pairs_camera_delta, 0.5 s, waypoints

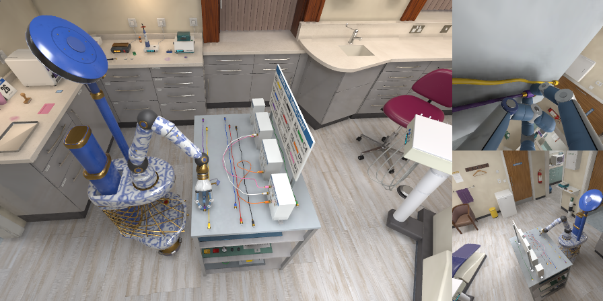R -112 296 1144, 5 100 6, 8 6 -100, 21, tips 0 29 102, 11 7 146, -11 7 146. Base. Camera 1968, 2 -66 -75

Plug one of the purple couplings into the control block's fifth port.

position x=+0 y=-1 z=+0 rotation rx=+0.6 ry=-0.2 rz=+0.1 grip=-17 thumb thumb_x=+0 thumb_y=+0 thumb_z=-1 index index_x=-11 index_y=-11 index_z=-7 middle middle_x=+10 middle_y=-8 middle_z=-6 | base forward=+0 left=+0 turn_left=+0.0
